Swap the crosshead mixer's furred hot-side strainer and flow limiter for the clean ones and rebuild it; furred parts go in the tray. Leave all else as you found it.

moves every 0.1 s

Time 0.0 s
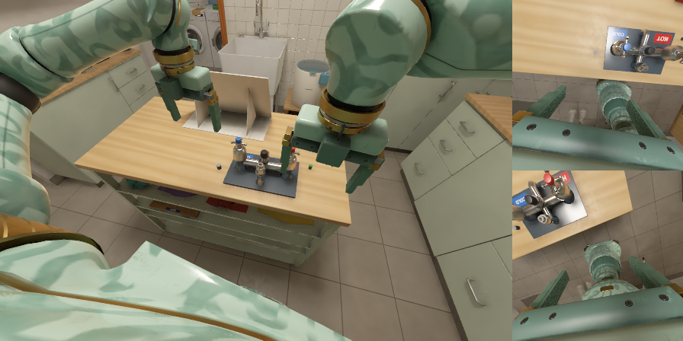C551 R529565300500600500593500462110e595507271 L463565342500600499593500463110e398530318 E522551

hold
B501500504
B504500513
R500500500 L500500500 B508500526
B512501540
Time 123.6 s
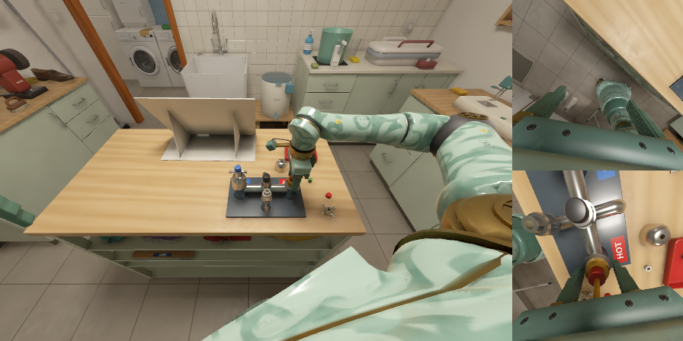C548 R532614341500600500502500600053e601551321 L394566276501600499589499546110e369531211 E473548

R500470499
R500458499e502481502
R501451500
R501454501
R499470511
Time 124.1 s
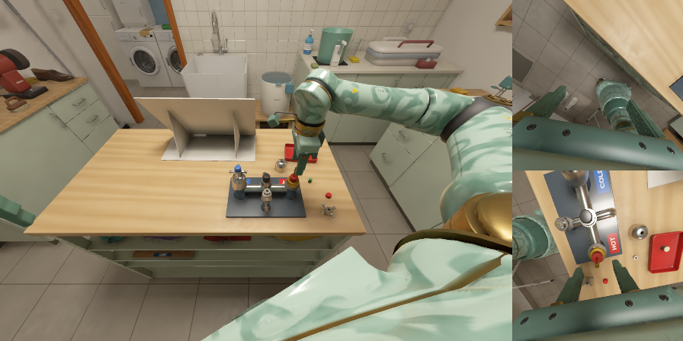C548 R532594341499600500502500600053e602542321 L394566276501600499589500546110e369531211 E473548

R497488524500500499510
R495507537
R494519545500500500500
R494528545
R495534542
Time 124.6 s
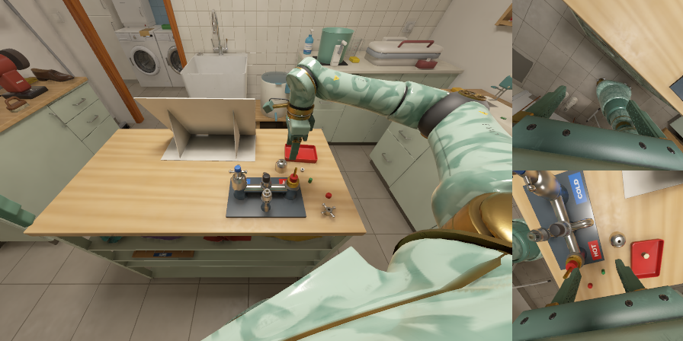C548 R529595360500600499502501600063e593544327 L394566276501600499589500546110e369531211 E473548

R495540537
R496543532
R498539521
R499533511
R500522504
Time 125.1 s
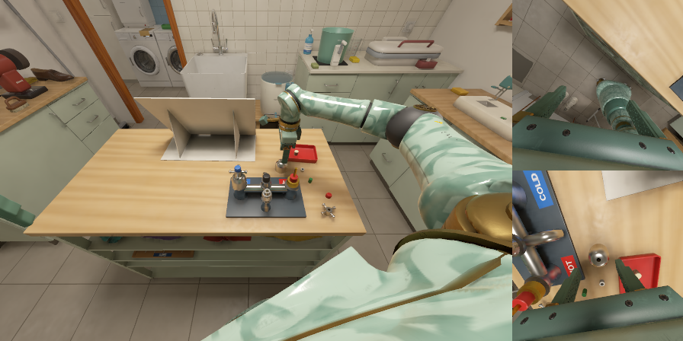C548 R528616374500600499502501600063e584553330 L394566276501600499589500546110e369531211 E473548

R500513501
R500506500
R500504500
hold
hold
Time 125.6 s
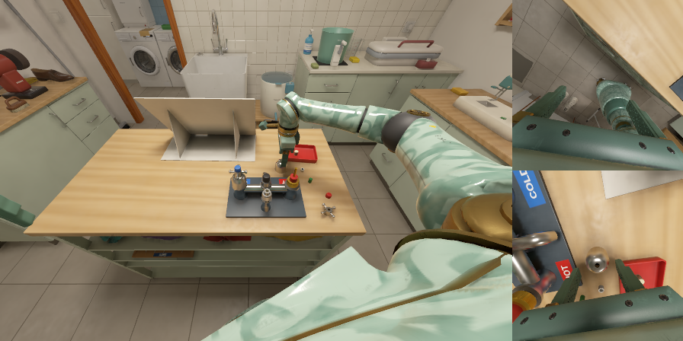C548 R528620374500600500502500600063e584555330 L394566276501600499589499546110e369531211 E473548

hold
R500506500
R500514500
R500521500
R500524499
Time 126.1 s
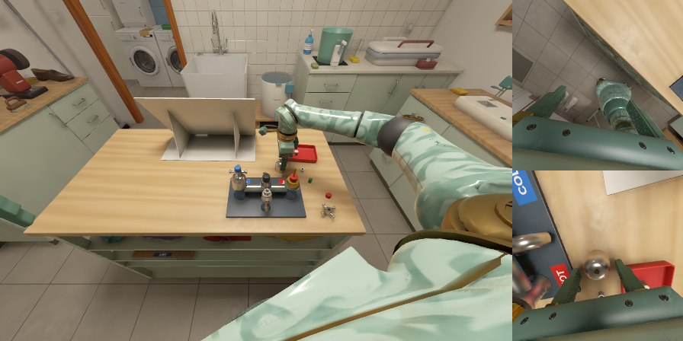C548 R528627374500600500502500600063e583557329 L394566276501600499589500546110e369531211 E473548

R499518499
R500511500
R500506500
R500503499
hold
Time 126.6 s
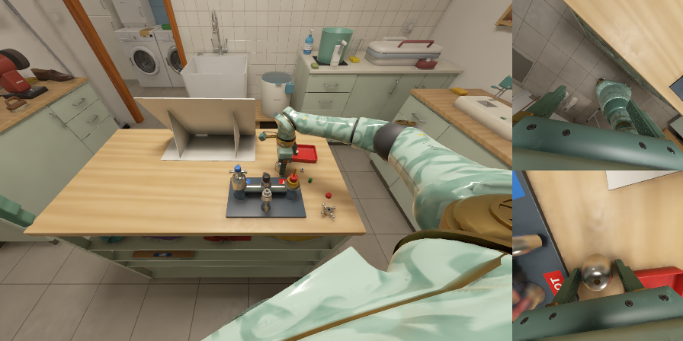C548 R527632374500600500502500600063e581560329 L394566276501600499589500546110e369531211 E473548

hold
R500499500500500500460
R500500500500500500460
R500500500500500500460
R500500500500500500490
R500500500500500500490
R500500499500500500490
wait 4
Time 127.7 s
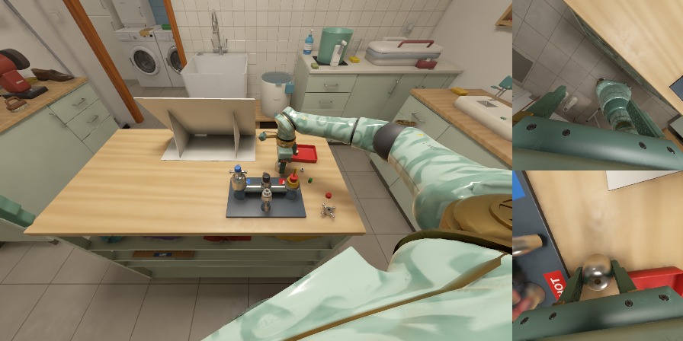C548 R527632374500600500502500600049e581560329 L394566276501600499589499546110e369531211 E473548

R501494500
R501485500
R501471498
R501461495
R502454489
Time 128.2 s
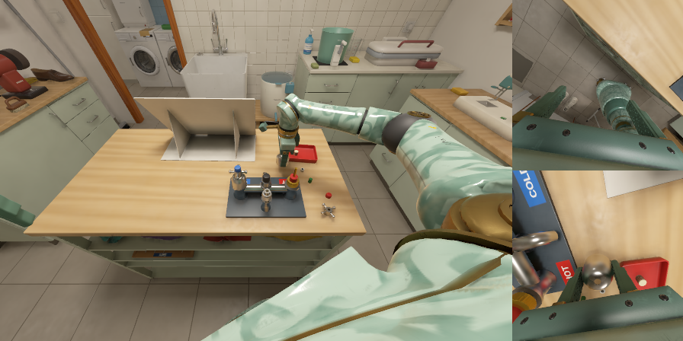C548 R528618373500600501502499600049e584555329 L394566276501600499589499546110e369531211 E473548

R503452484
R503453477
R504455471
R505460466
R505465461
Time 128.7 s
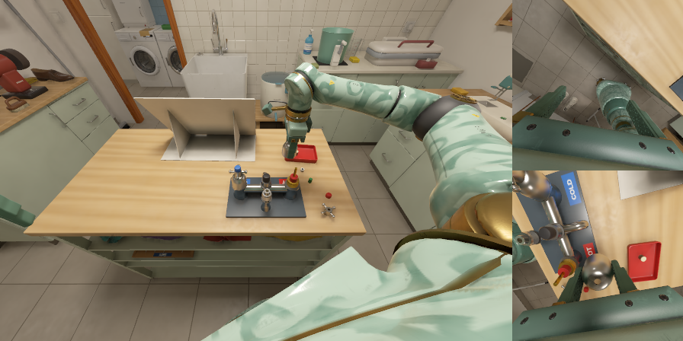C548 R529595359500600501502499600049e593545327 L394566276501600499589499546110e369531211 E473548

R506472456
R506479455
R505490464
R504500475
R502506487e506499496
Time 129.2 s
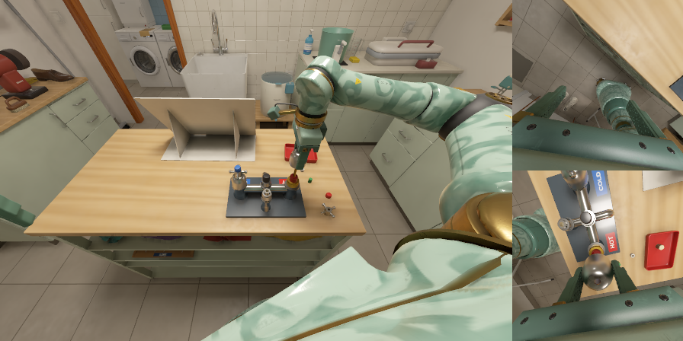C548 R532589341500600500502500600049e601542322 L394566276501600499589499546110e369531211 E473548

R500507496
R500505499
hold
R500501500
R500500500
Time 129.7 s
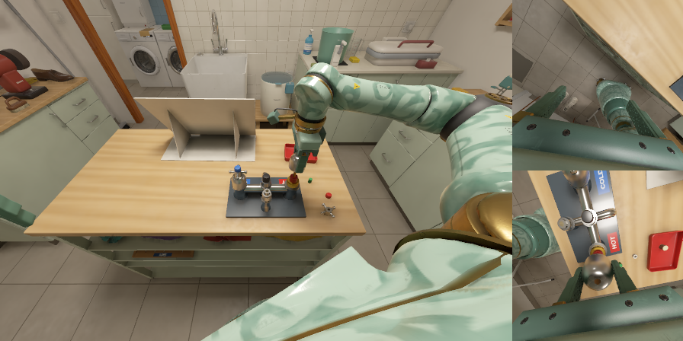C548 R532591340500600500502500600049e601542322 L394566276501600499589500546110e369531211 E473548

hold
hold
R500505500
R500513500
R500520500
R500524500
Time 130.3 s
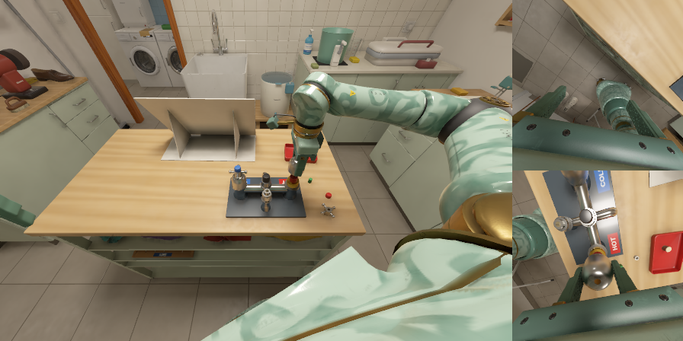C548 R532597341500600500502500600049e601544321 L394566276501600499589499546110e369531211 E473548

R500522500
R500517500
R500515500
R500515499
R500516500
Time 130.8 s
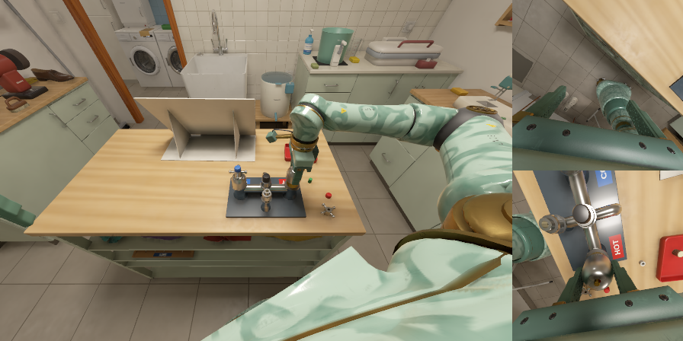C548 R531607341500600500502500600049e601548321 L394566276501600499589499546110e369531211 E473548

R500518500
R500514500
R500509499
R501504499
R501502500
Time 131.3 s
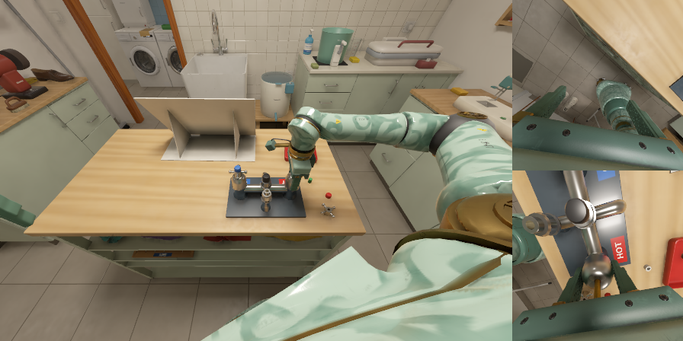C548 R532614341500600500502500600049e601551321 L394566276501600499589499546110e369531211 E473548

hold
R500500500
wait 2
R500501499500500500513
hold
R500500500
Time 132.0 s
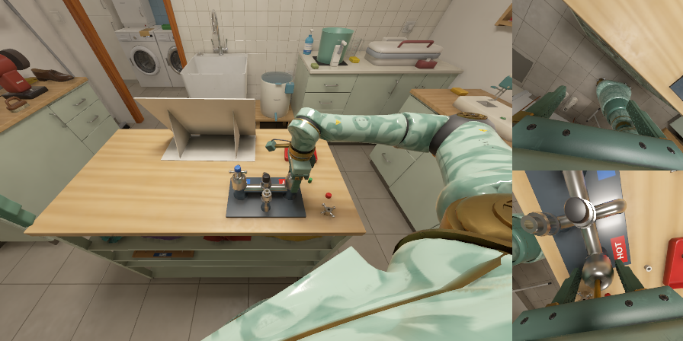C548 R532614341500600500502500600062e601551321 L394566276501600499589499546110e369531211 E473548

hold
R500495500
R500489499
R501478499
R501465499
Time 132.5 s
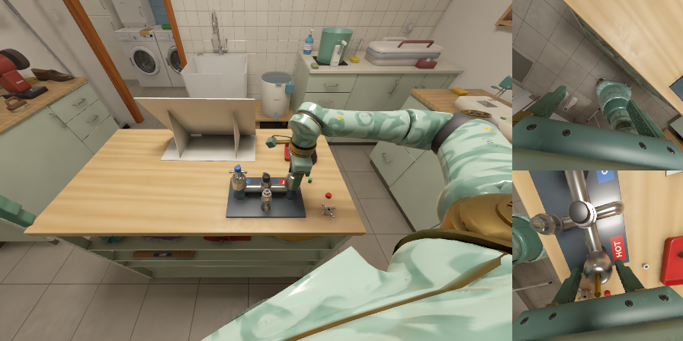C548 R532609341500600500502500600062e601549321 L394566276501600499589500546110e369531211 E473548

R500456500
R500452499
R504461504
R509478514
R515495526500500499465
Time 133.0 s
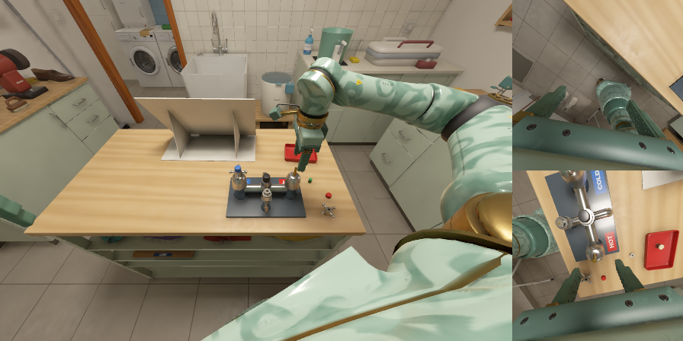C548 R533589343499600500502500600062e602542321 L394566276501600500589499546110e369531211 E473548

R521508536
R524518540
R523526538
R520534535
R517541530e498508501
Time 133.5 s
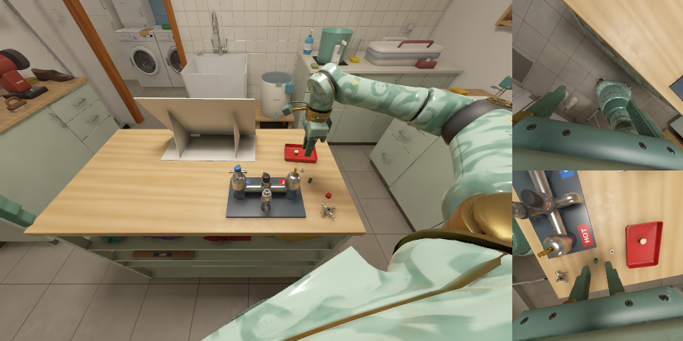C548 R545600363500600500502500600027e603544320 L394566276501600500589499546110e369531211 E473548

R514546524501500501500
R510547517
R506545510
R502537505
R501526502
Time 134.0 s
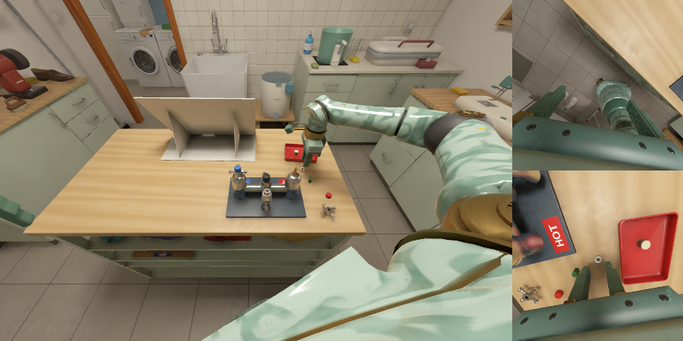C548 R550623371500600500502500600027e600551321 L394566276501600500589499546110e369531211 E473548

R500515500
R500508500
R500504500
R500502499
hold
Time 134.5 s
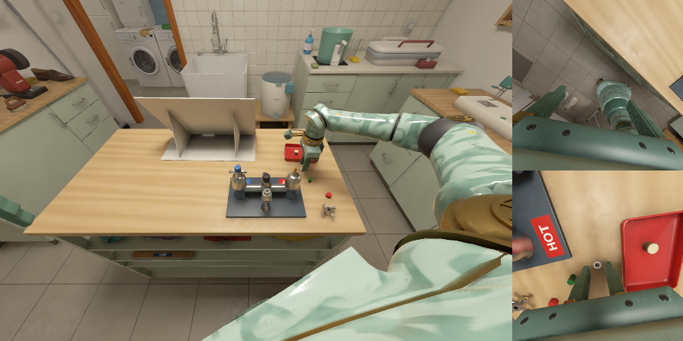C548 R550627371500600500502500600027e599553321 L394566276501600499589499546110e369531211 E473548

hold
hold
R500505500
R500510500
R500511499
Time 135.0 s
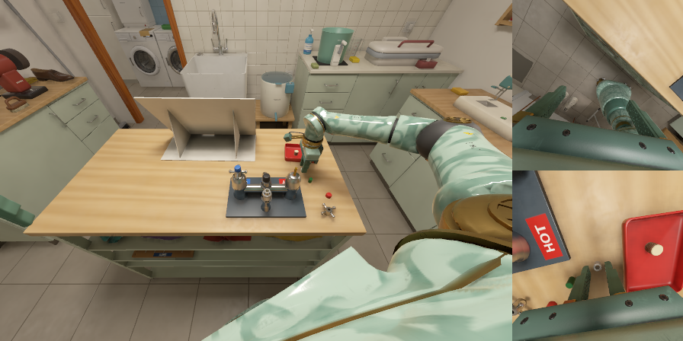C548 R550630371500600500502500600027e599554321 L394566276501600499589500546110e369531211 E473548

R500508499
R500505499
hold
R500500500
R500500500500500500473
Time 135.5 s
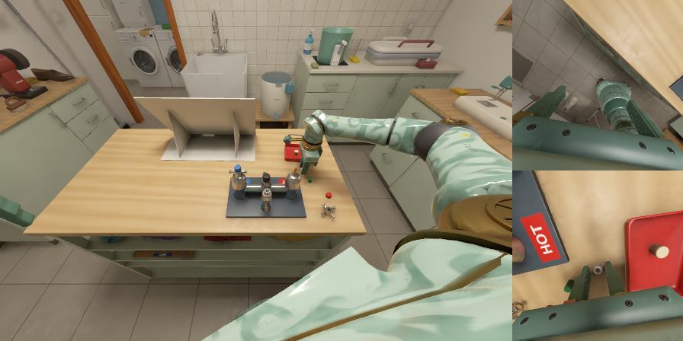C548 R550632371500600500502500600024e598555321 L394566276501600499589500546110e369531211 E473548

hold
hold
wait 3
R500492500
R500482499
R498467495
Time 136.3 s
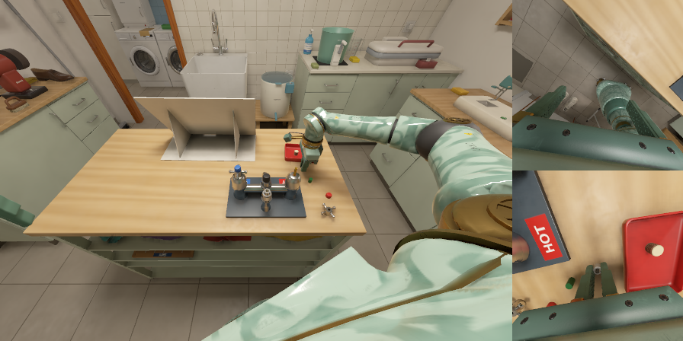C548 R550629371500600501502499600013e599554321 L394566276501600499589500546110e369531211 E473548

R495456490
R492450484499500499500
R488450479
R484453472
R481457466
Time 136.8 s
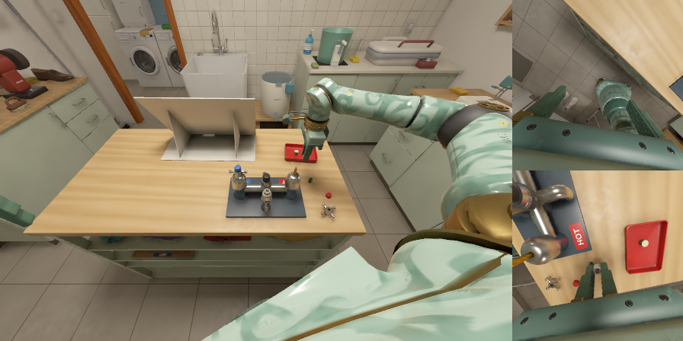C548 R544604362500600501502499600013e603545320 L394566276501600499589500546110e369531211 E473548

R479463461
R477470459
R478479462
R482489468
R489498480
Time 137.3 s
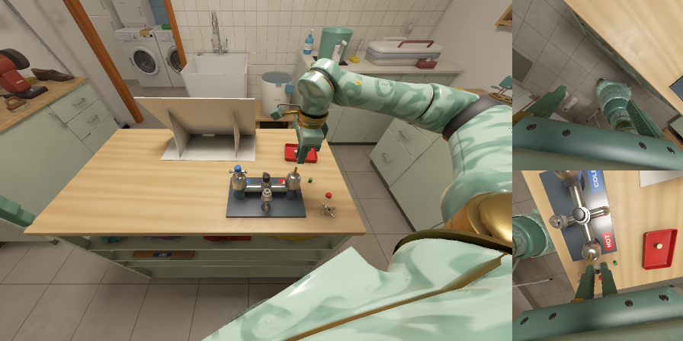C548 R534590344500600501502499600013e602542321 L394566276501600499589500546110e369531211 E473548

R495505491
R499507497
R500504500
R500501500
hold
hold
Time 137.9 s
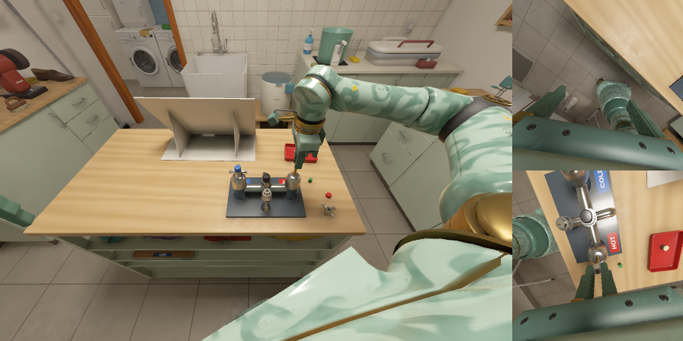C548 R532592341500600500502500600013e601543322 L394566276501600499589499546110e369531211 E473548

hold
R500504500
R499508500
R499511500
R500513500
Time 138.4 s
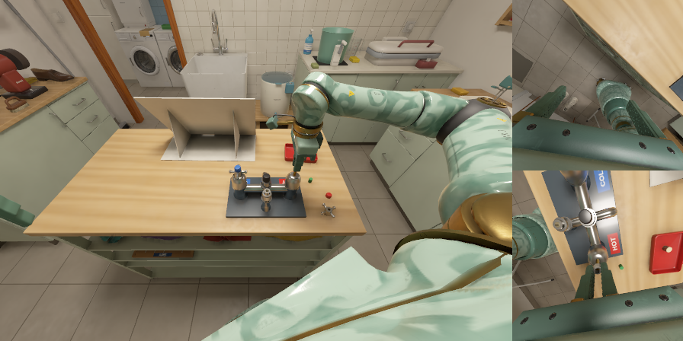C548 R531596341500600500502500600013e601544322 L394566276501600499589499546110e369531211 E473548

R500516500
R500516500
R500513500e501501499
R500508500
R500504500
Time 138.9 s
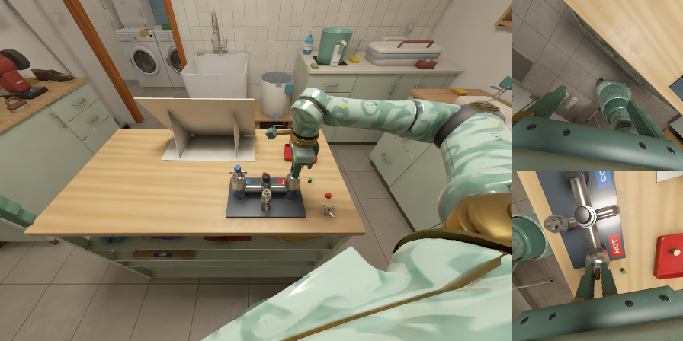C548 R531603341500600500502500600013e601547322 L393566276501600499589500546110e369531211 E473548

R500503500501500500500
hold
hold
R500502500500500500514
hold
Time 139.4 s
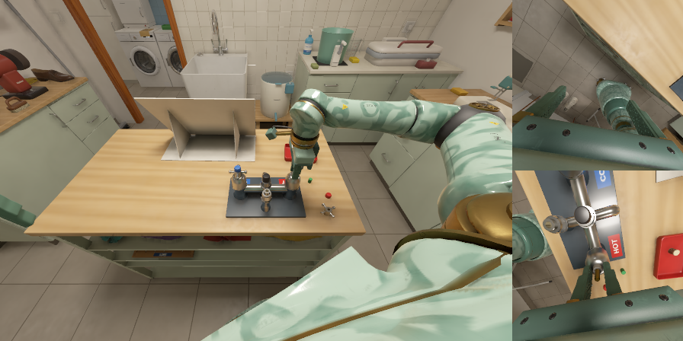C548 R531604341500600500502500600027e601547321 L394566276501600499589499546110e369531211 E473548

hold
hold
R501498499500499500500
R501493499500497500500
R500485500500496500500
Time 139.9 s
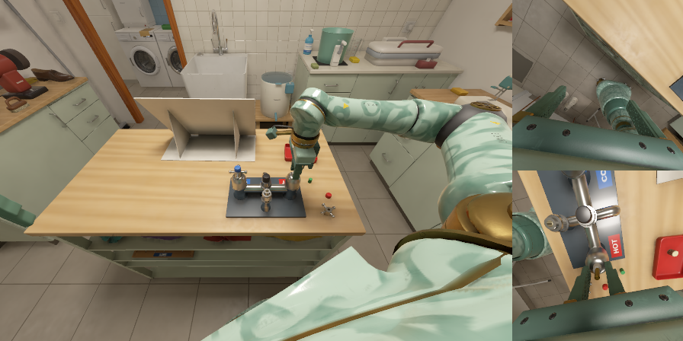C548 R531602341500600500499500600027e601546321 L394566276501600499589500546110e369531211 E473548

R500473499500494500500
R502466498500493500500
R510471494500493500500
R520483488500493500540
R531499482500493500540
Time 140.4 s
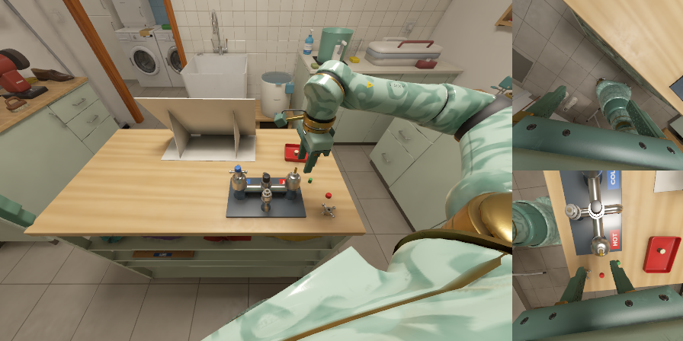C548 R536590338500600501488499599045e605541318 L394566276501600499589499546110e369531211 E473548

R537512478499493499526
R538522478499493499500
R536529479500493500500
R532535481500493500500
R528538483500492500500
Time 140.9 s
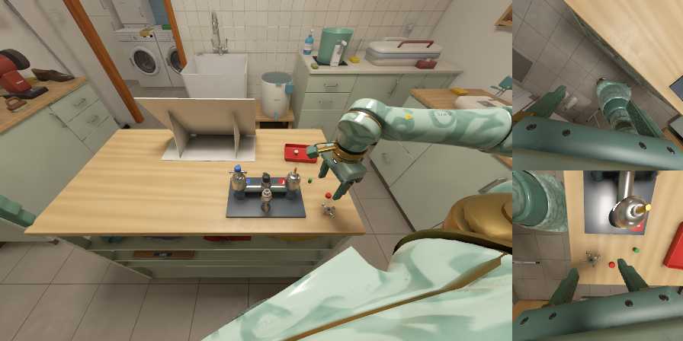C548 R556604327500600500473500596071e621538300 L394566276501600500589499546110e369531211 E473548

R522542487500492500500
R516544491500493500500
R510537494500493500500
R504526497500494500500
R501517499500496500500
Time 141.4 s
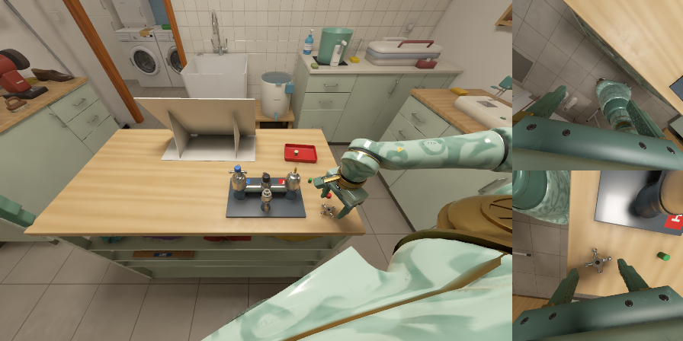C548 R562623323500600500462500592071e623538297 L394566276501600499589499546110e369531211 E473548

R500509500500497500500
R500505500
hold
R500501500
hold
hold
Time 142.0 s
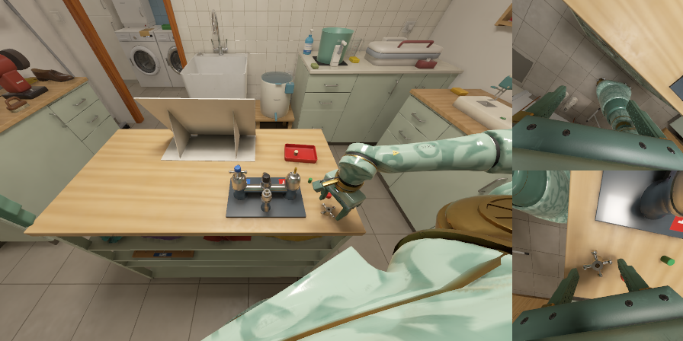C548 R562626323500600500459500591071e622539298 L394566276501600499589500546110e369531211 E473548

hold
R500506500
R499512500
R499512500500499500500
R500509500
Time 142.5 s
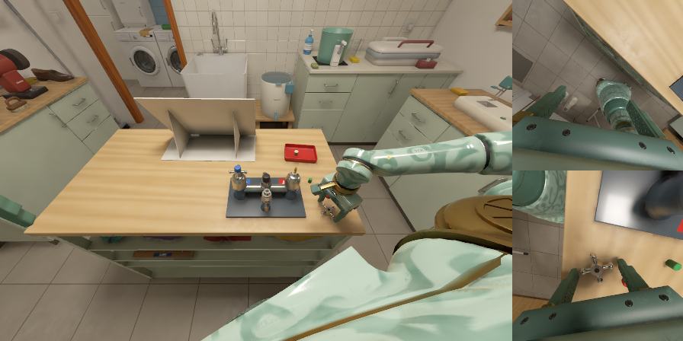C548 R562630323500600500459500591071e621541299 L394566276501600499589500546110e369531211 E473548

R500506499
R500503499
hold
R500500500
R500500500500500500460
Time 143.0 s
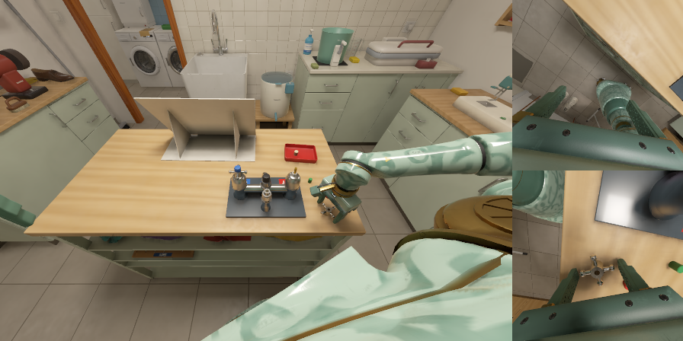C548 R562632323500600500459500591068e621542300 L394566276501600499589500546110e369531211 E473548

R500500500500500500460
R500500500500500500460
R500500499500500500490
R500500499500500500490
R500500500500500500490
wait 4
R500493500500502500500
R500484500500505500500
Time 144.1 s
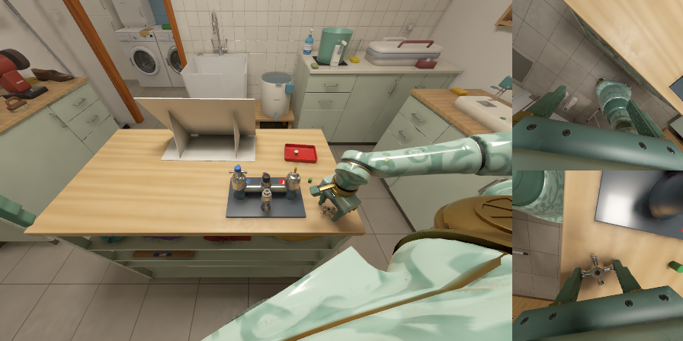C548 R562631323500600500460500592057e621541300 L394566276501600499589500546110e369531211 E473548

R499472500500507500500
R497461501500508500500
R491454504500508500500
R485453509500508500500
R478455513500509500500
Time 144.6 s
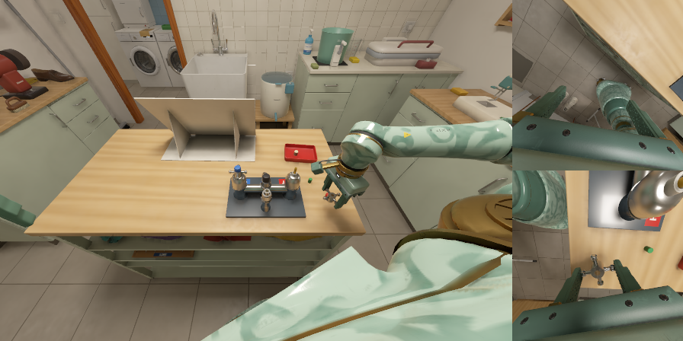C548 R558610325500600501473499596057e623537298 L394566276501600500589500546110e369531211 E473548

R473457516500509500500
R469462518500508500500
R465466519499508500500e472504537
R462471521499509500500
R462477522500509500500
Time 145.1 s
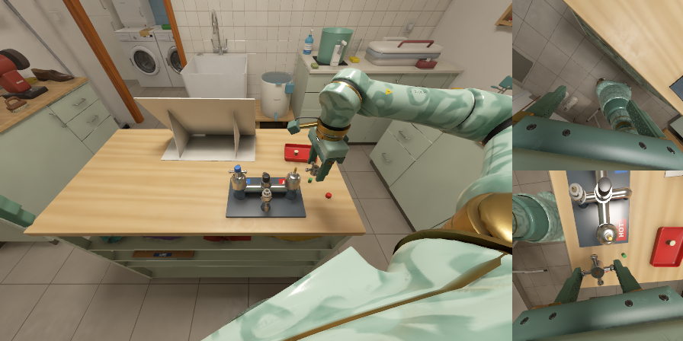C548 R541590335500600500490500599057e610540314 L394566276501600499589500546110e369531211 E473548

R469490517501508500500
R479502512501508500500
R491507506500506501500
R498507502500503501500
R500505499
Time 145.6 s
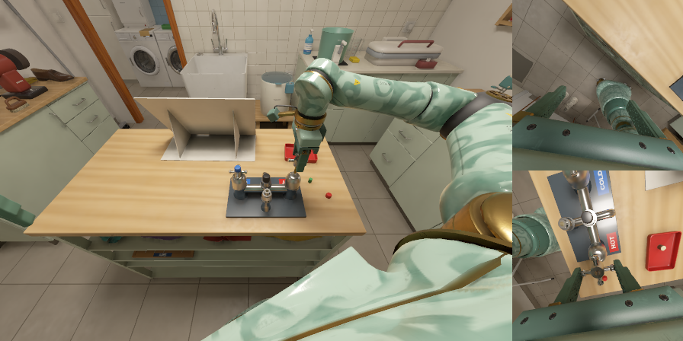C548 R531590341500600500502500600057e601542322 L394566276501600499589500546110e369531211 E473548

R500503499
hold
hold
hold
R501506500
